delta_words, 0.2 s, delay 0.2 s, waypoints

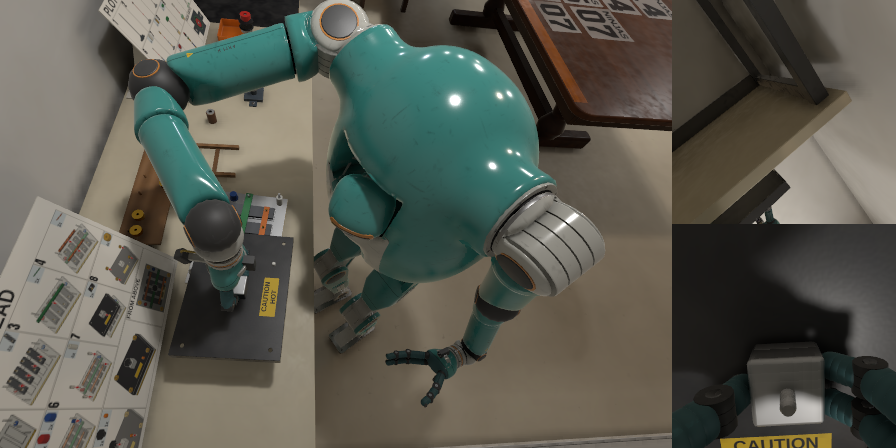R -118 651 219, 0 100 -2, 3 2 100, 34, tips 0 -24 145, 12 27 147, -12 27 146. L 298 934 83, -92 -14 -36, 38 -58 -72, 126, tips 0 75 145, 12 -74 147, -12 -74 147. Base. Camera 1544, 10 86 49, 99 -12 0

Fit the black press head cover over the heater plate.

R left 8 up 1 away 52 tipaway 1 ccw 3 close 15t500527488i500476492m500478492 L right 0 tipaway 0 B500500500
